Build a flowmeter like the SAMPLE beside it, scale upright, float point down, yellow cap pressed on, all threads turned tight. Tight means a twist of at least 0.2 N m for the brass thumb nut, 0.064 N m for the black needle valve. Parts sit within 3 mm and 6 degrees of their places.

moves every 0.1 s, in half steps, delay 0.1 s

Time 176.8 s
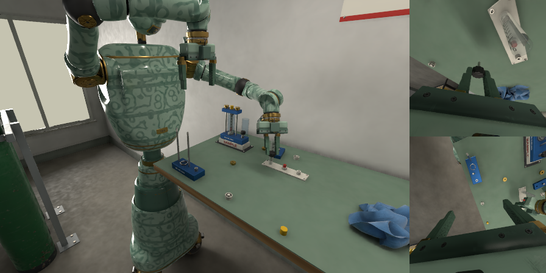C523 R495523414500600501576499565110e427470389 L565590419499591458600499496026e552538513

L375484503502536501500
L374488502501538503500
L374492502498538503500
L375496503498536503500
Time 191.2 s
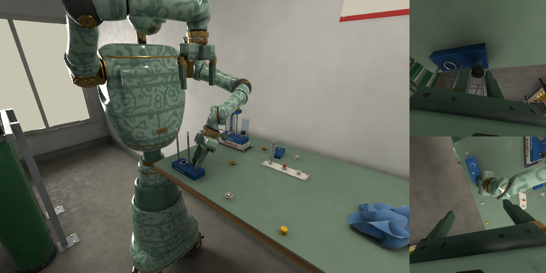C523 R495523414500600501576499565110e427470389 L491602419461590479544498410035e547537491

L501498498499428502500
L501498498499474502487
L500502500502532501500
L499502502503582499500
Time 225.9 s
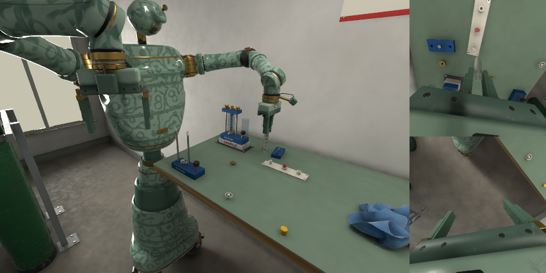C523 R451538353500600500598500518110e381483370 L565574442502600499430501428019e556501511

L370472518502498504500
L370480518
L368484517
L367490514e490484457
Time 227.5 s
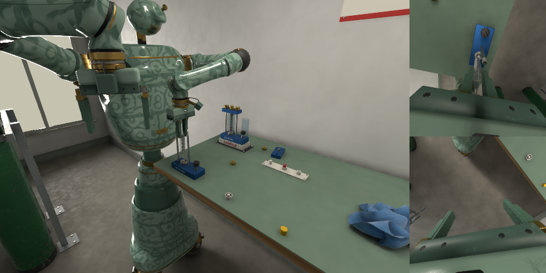C523 R451538353500600500598500518110e381483370 L477577435500600500431500427019e538504470

hold
L500500500
L501502498
L501506496498500499500
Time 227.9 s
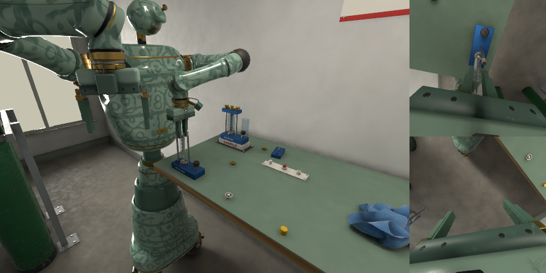C523 R451538353500600500598500518110e381483370 L477578435500600500431500427019e538504470

L502510494
L501510496498500499500
L500508500
L499508502
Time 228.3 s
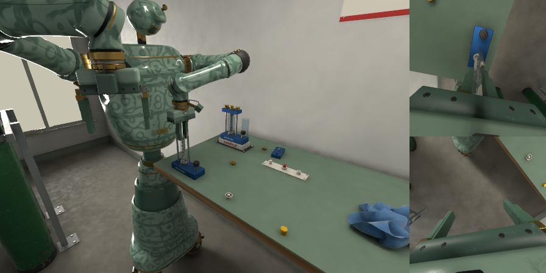C523 R451538353500600500598500518110e381483370 L478580434501600499431500427019e537505469

L499510502
L500514500
L500516500
hold
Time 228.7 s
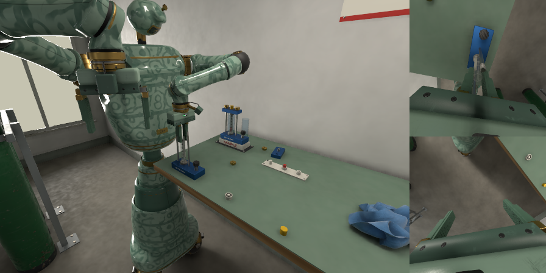C523 R451538353500600500598500518110e381483370 L478582434501600499431500427019e537507469

hold
L499502502500500500510
L499502502500500500509
L500498500
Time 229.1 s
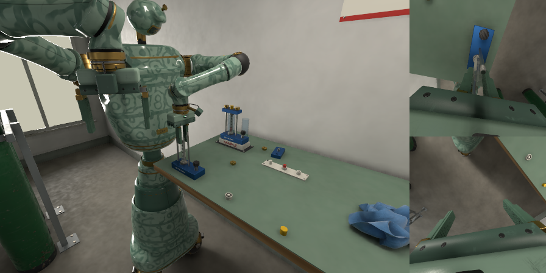C523 R451538353500600500598500518110e381483370 L478583434501600499431500427029e537508469

L500474500
L503448502
L522450515
L548468532498502499500
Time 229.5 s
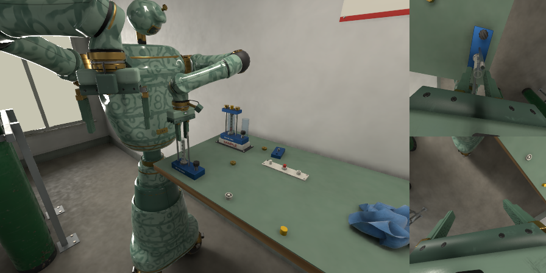C523 R451538353500600500598500518110e381483370 L478578434501600499431500427028e538504470

L581484538495506497500
L609492535493508496500
L622500522493510496500
L627510508493510496503e536490597
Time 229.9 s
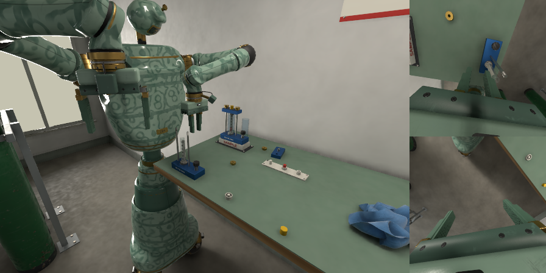C523 R451538353500600500598500518110e381483370 L495573441503600495429499430028e548499487

L629520495492510494500
L629526488493510493500
L627532484493510493500
L627536479493510493500
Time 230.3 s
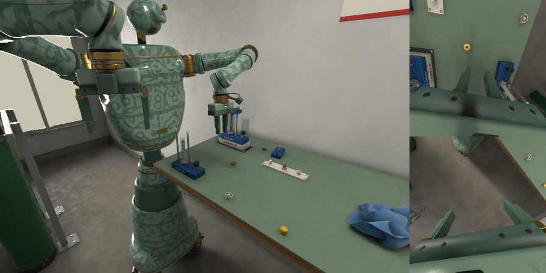C523 R451538353500600500598500518110e381483370 L523577441506599490423498436031e555499506

L625540476493510493500
L624542473491510492500
L623544472491508492503
L623546472493508493500
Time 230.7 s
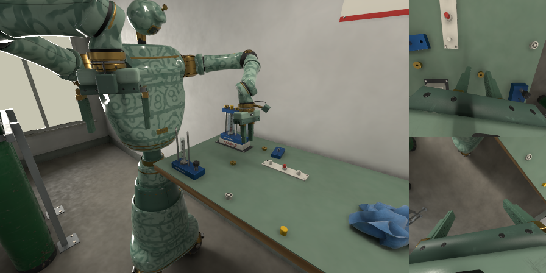C523 R451538353500600500598500518110e381483370 L551585436509598484418498442031e556505512

L620550472493508493500e497534476
L619554474491508492500e495542468
L603548480494506494500e492542466
L580540489
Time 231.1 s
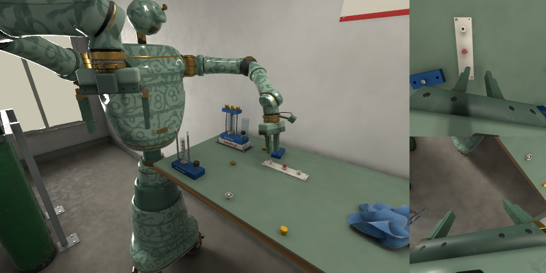C523 R451538353500600500598500518110e381482370 L577596431512597479415499448034e556513507

L546532492497502498500
L515528496
L501518498
hold
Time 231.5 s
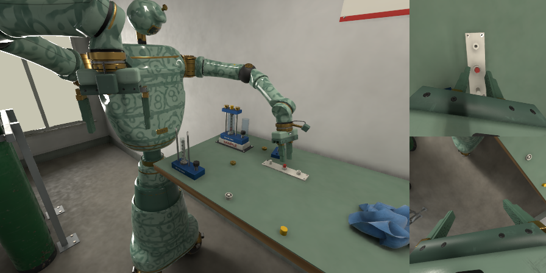C523 R451538353500600500598500518110e381483370 L589603429512597478414499449034e554521502

hold
hold
L500520500500500500493
L500536500500500500487
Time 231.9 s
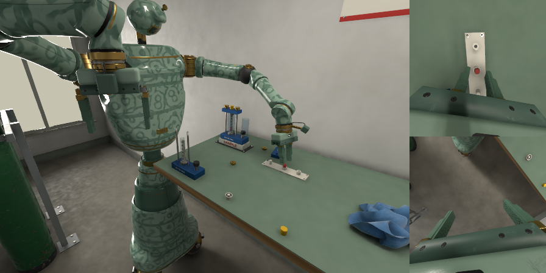C523 R451538353500600500598500518110e381483370 L589604429513597478414500449034e554521501

L500528500
hold
hold
L499498502500498500489
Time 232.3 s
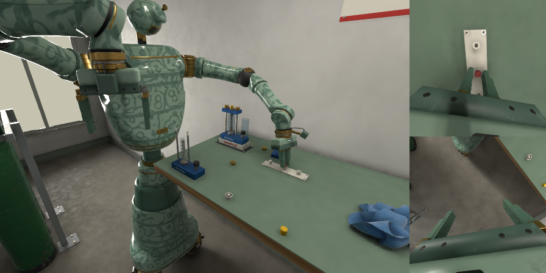C523 R451538353500600500598500518110e381483370 L589610429513597478414500449021e553525500

hold
L500496500501500498497
L500480500
L499462502500500500497
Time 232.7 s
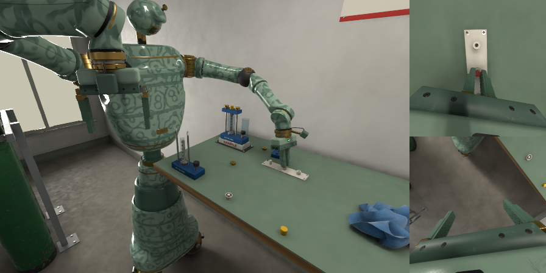C523 R451538353500600500598500518110e381483370 L589610429513597478414500449012e553524500

L499454502500500500497
L500458500
L500474500
hold
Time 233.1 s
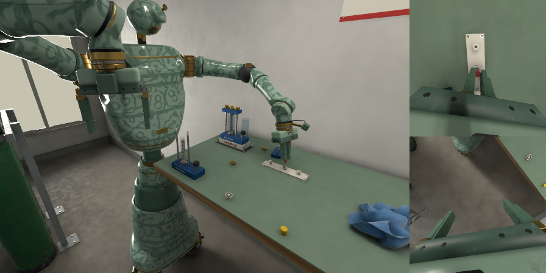C523 R451538353500600500598500518110e381483370 L589601429514597478414501449012e555519502

hold
hold
B501496500
B503484500
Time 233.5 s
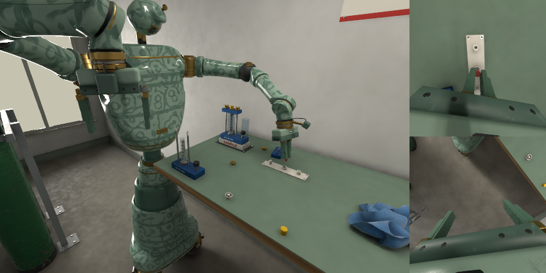C523 R451538353500600500598500518110e381483370 L589600429513597478414500449012e555518502

B506469500
B508458499
B509453499
B508456499
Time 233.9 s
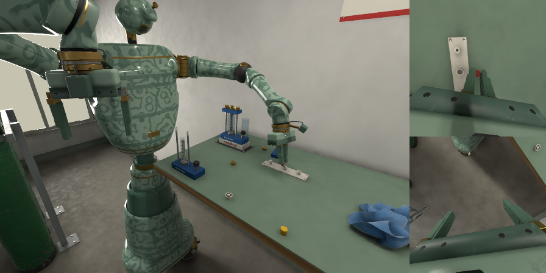C523 R441538341500600500598500518110e373483360 L579600417513597478414500449012e547518493

B506466500
B504481500
hold
hold
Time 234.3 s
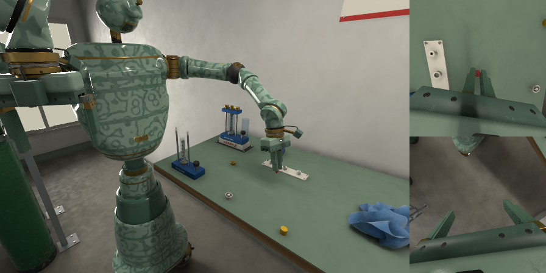C523 R433538330500600500598500518110e364483348 L571600406514597478414501449012e537518480

hold
hold
hold
hold
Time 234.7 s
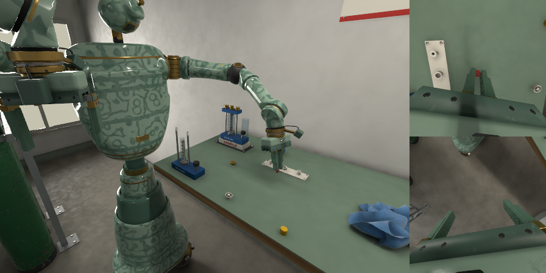C523 R433538331500600500598500518110e364483349 L571600407513597478414500449012e538518481

hold
hold
hold
hold
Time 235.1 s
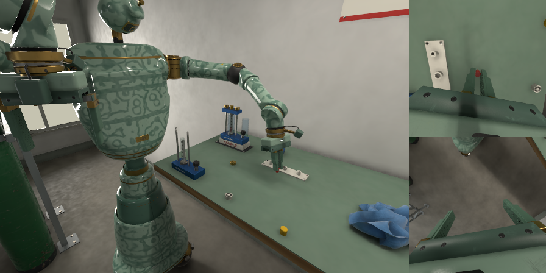C523 R434538331500600500598500518110e364483349 L571600407513597478414500449012e538518480

L476488510503512499500
L451476523507528497500
L434464533511550498500
L422458541516570498500
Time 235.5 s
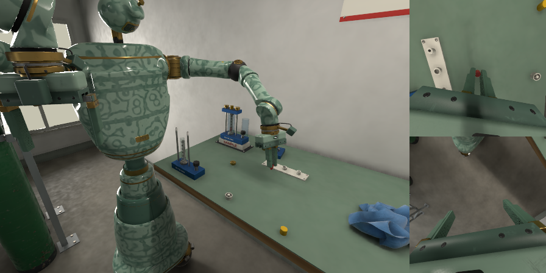C523 R434538331500600500598500518110e364483349 L564597410512597480407503462012e539515484

L416454542516580498500
L418454543516582498500
L417456545514584500500
L414456546512584503500
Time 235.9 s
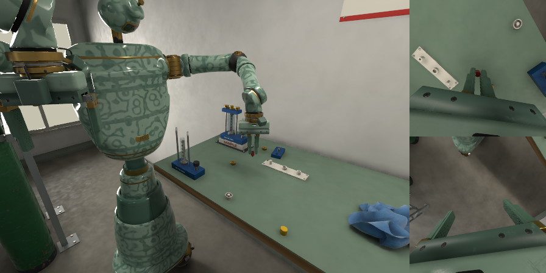C523 R434538331500600500598500518110e364483349 L547587419504599487403507522012e540506492

Re500500500 L412454545510584507500e495460521
L409452545509586508500
L409456542508584510500
L411460539505584511500
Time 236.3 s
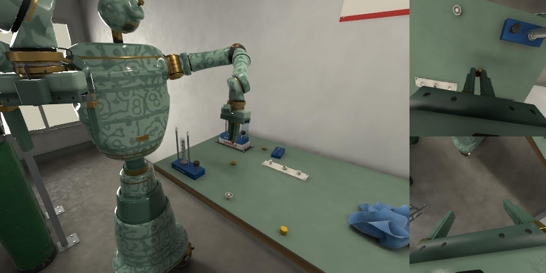C523 R434538331500600500598500518110e364483349 L527577429495600496435500576012e539498498

L409462535504584512500
L407462531503584514500
L404466527500584517500
L402474521498582518500e492478466
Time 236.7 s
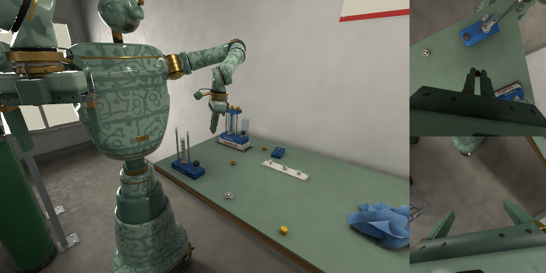C523 R434538331500600500598500518110e364483349 L507569436486599504493495600012e538493498

L398484508497580519500e492484447
L396492497497572519500
L408504486498546513500
L432514479498520506500
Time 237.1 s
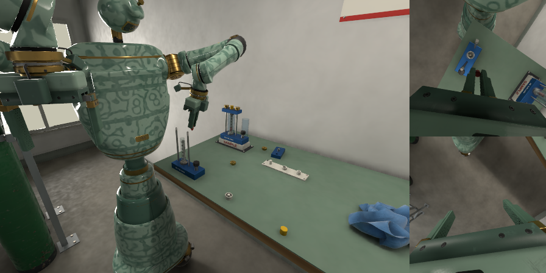C523 R433538331500600500598500518110e364482349 L485567437479597513547499588012e536490487

L462520484
L486522496
L497514501
hold
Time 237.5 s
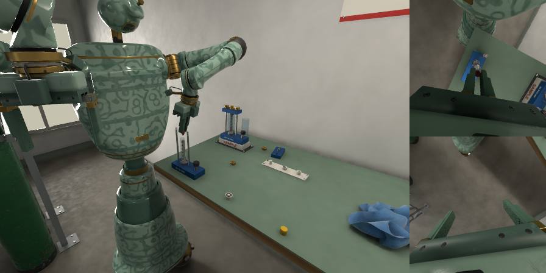C523 R434538331500600500598500518110e364482349 L478571434478597513551500586012e535493477

L500500500
hold
L499500502
L495504504
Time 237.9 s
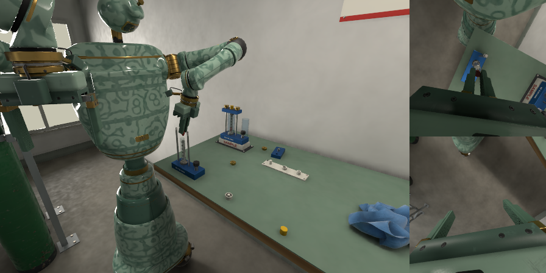C523 R433538331500600500598500518110e364482349 L478572434478597513551500586012e535493477

L492506504498500499500
L493508503
L496508502
L499508502
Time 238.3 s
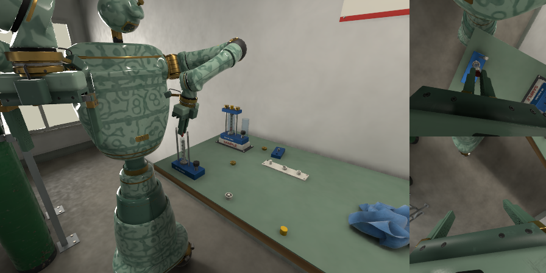C523 R433538331500600500598500518110e364482349 L477573434479597513551500586012e535494477

L500510500
L500514500
L499518502
L499512502
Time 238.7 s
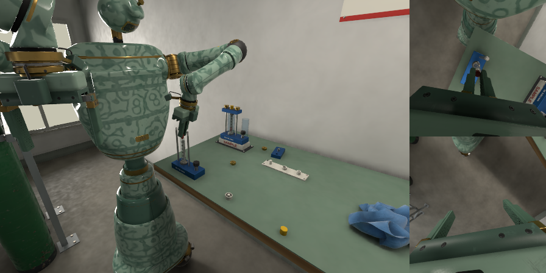C523 R433538331500600500598500518110e364482349 L477576434479597513551500586012e535495476

hold
hold
L500500500500500500509
hold
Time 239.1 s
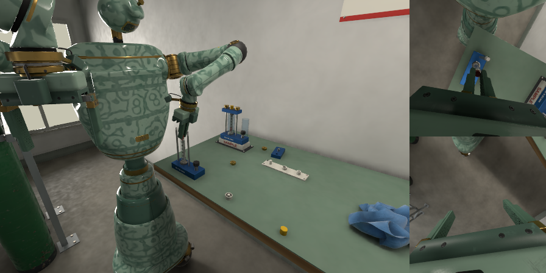C523 R433538331500600500598500518110e364482349 L477577434479597513551500586013e535496476

hold
L499498502
L499496502
L500480500
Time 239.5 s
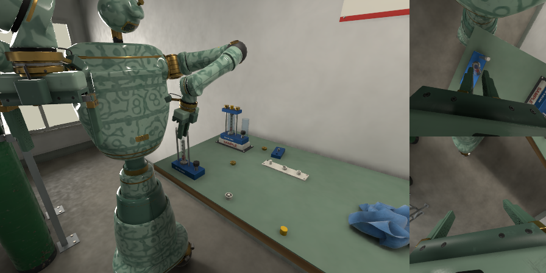C523 R434538331500600500598500518110e364482349 L477577434479597513551500586021e535496476

L502464497
L512456486498502499500
L528456469496506495506
L551470443494510494500
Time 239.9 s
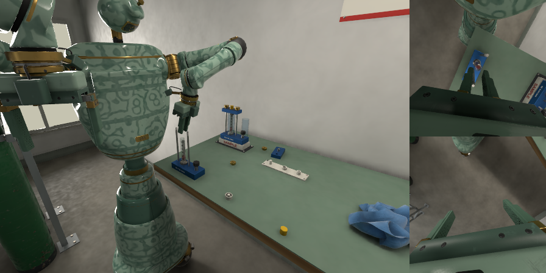C523 R433538331500600500598500518110e364482349 L479569432480597512552501585021e535493477

L567492422493514493505
L573524417491514492500e489502466
L572550418491514492505
L570566422490516491500
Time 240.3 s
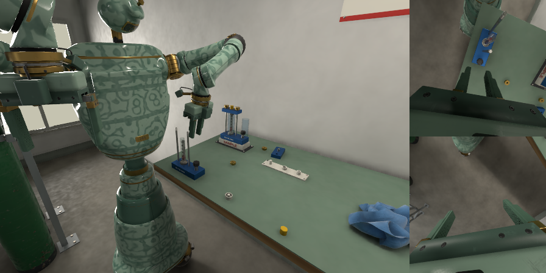C523 R434538331500600500598500518110e364483349 L494570416486599509561502579037e532490473

L567574425490516491504
L564580430491516489500
L561584430491516489505
L559588434491514489500
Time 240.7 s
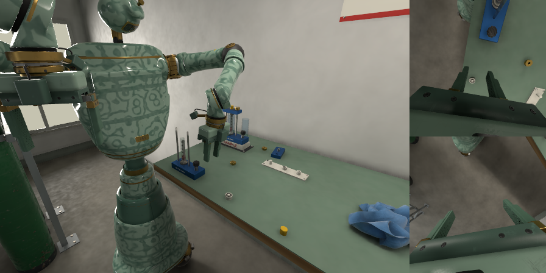C523 R434538331500600500598500518110e364483349 L509586399493600504570502571046e529500462

L557586437492512490500
L547572448493508493500
L536558461496504495500
L518542481498502496500
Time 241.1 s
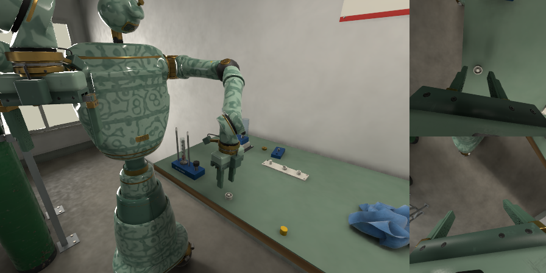C523 R434538331500600500598500518110e364483349 L520603387499600501576500566046e524514451

L503530495
L500516500
hold
hold
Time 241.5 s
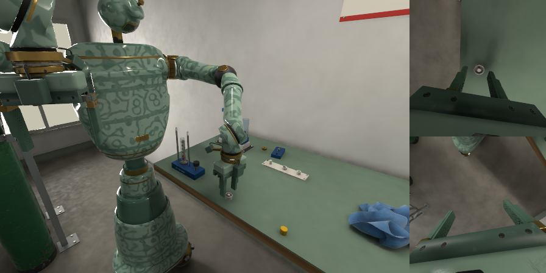C523 R434538331500600500598500518110e364483349 L522608385500600500576500565046e521519449

hold
L502518504500500500495
L504534505500500500489
L502528504
L500510500500500500487
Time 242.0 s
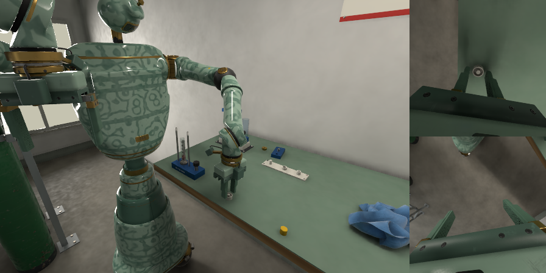C523 R433538331500600500598500518110e364483349 L522612385500600500576500565035e520522448

hold
L499498502500500500494
L499488502
R504498505501500498497 L501474503498498503500
